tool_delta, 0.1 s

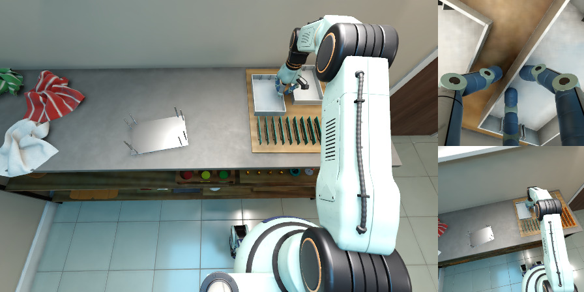R 283 698 602, 0 100 -1, -100 0 0, 26, tips 0 -21 147, 18 10 147, -18 11 147. Base. Camera 739, 0 90 43, 100 0 0

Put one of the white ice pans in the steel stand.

R501500505500500500491t500505500i495498500m504497500 B500500500
